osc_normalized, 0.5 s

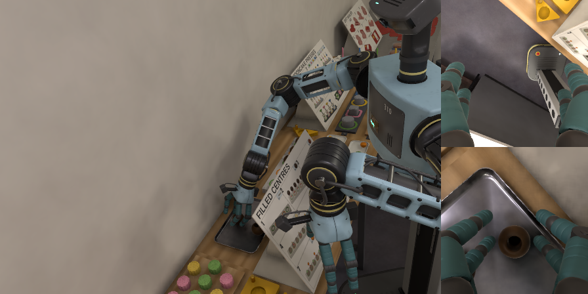R 579 -107 891, 48 12 -87, 25 -97 0, 49, tips 19 -33 131, 19 33 131, -19 33 131, -19 -33 131. L 394 381 1224, 0 0 -100, 0 -100 0, 112, tips 19 66 131, 19 -66 131, -19 -66 131, -19 66 131. Base. Camera 529 830 1823, 3 -83 -56, -98 9 -19

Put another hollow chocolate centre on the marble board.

[0.000, 0.000, 0.000, 0.000, 0.000, 0.000, 0.43, 0.000, 0.053, -0.006, 0.000, -0.063, -0.006, 0.000, -0.060, -0.005, 0.000, 0.060, -0.006, 0.000, 0.000, 0.000, 0.000, 0.000, 0.000, -1.00, 0.000, 0.000, 0.000, 0.000, 0.000, 0.000, 0.000, 0.000, 0.000, 0.000, 0.000, 0.000, 0.000, 0.000, 0.000]
